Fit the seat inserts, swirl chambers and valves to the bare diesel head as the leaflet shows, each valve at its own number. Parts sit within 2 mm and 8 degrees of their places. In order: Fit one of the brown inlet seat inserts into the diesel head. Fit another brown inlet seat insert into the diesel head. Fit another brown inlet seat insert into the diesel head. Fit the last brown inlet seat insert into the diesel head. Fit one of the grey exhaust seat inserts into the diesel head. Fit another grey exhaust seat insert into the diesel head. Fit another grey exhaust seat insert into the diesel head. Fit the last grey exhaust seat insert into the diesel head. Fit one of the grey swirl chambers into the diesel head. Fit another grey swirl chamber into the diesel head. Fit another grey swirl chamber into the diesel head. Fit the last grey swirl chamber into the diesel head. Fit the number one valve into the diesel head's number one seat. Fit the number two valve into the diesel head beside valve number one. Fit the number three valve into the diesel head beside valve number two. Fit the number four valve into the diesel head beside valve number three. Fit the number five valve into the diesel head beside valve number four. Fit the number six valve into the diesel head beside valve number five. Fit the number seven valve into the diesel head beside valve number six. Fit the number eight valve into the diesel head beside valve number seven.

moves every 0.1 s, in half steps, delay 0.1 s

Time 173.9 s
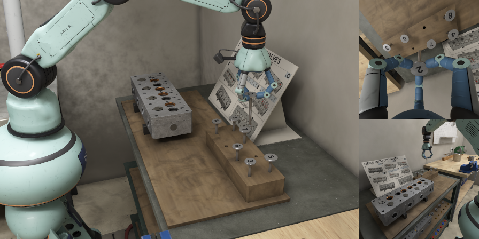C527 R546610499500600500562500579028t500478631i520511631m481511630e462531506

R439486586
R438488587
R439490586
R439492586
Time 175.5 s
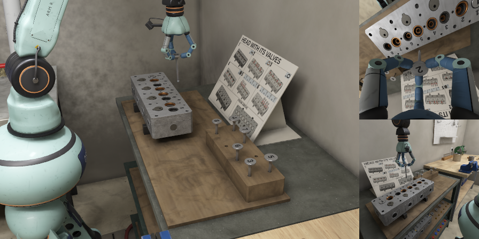C527 R493605577500600500561500579028t500478631i520511631m481511630e427508532

R439506586
R441508587t500516490i476489483
R441510587
R442512583
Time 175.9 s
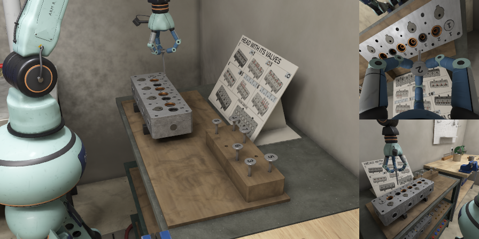C527 R480607597501600499562500579028t500478631i520511631m481511630e424509539

R451516570
R461522554
R480526530
R493526510
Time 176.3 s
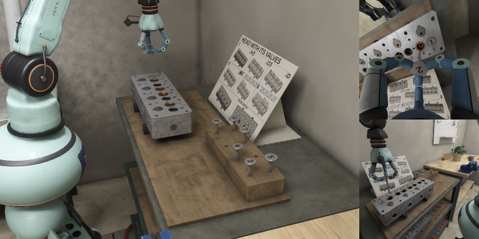C527 R470611611500600500561500579028t500478631i520511631m481510631e423511547

R500520500
R501512499
hold
R500502500
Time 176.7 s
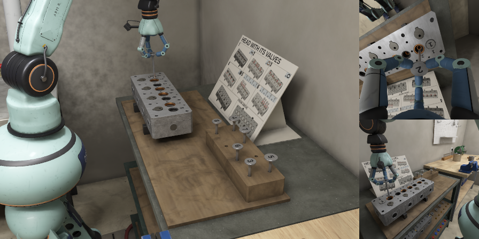C527 R470615611500600500561500579028t500478631i520511631m481510631e424512549

Ri477488482m523489484
hold
hold
R501512499500496500500
R503524497500494500500
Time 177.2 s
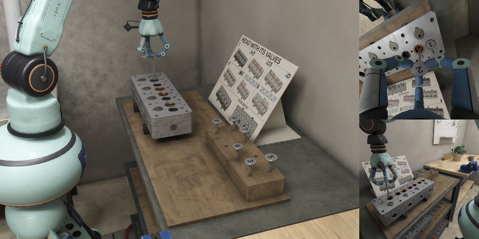C527 R470615611500600500561500579028t500478631i520511631m481511631e424512549

R503532497500496500500
R501536499
R500538500
R497540500
